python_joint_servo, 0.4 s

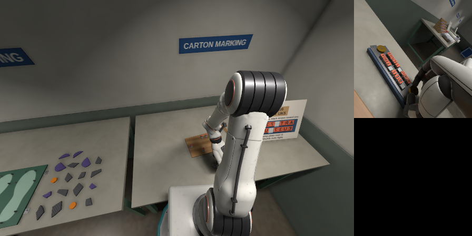R joints 9 25 131 -46 69 141, 333 -143 38, -4 1 -100, -85 -53 2, 11, tips 25 43 154, 25 89 156, 9 63 91, -14 60 81, -31 58 74. Torso joints 560. Base. Camera 20 152 826, 67 -3 -74, -5 -100 0
arm.servo_j([0.150, 0.434, 2.287, -0.801, 1.206, 2.458])
arm.gripper.move(0.011)
arm.move_thumb(0.025, 0.043, 0.154)
arm.move_index(0.025, 0.089, 0.156)
arm.move_middle(0.009, 0.063, 0.091)
arm.move_ring(-0.014, 0.060, 0.081)
arm.move_little(-0.031, 0.058, 0.074)
torso.move(0.560)
base.move(0.000, 0.000, 0.000)

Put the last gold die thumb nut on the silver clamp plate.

arm.servo_j([0.149, 0.454, 2.287, -0.799, 1.182, 2.477])
arm.gripper.move(0.000)
arm.move_thumb(0.025, 0.046, 0.153)
arm.move_index(0.026, 0.086, 0.155)
arm.move_little(-0.030, 0.058, 0.074)
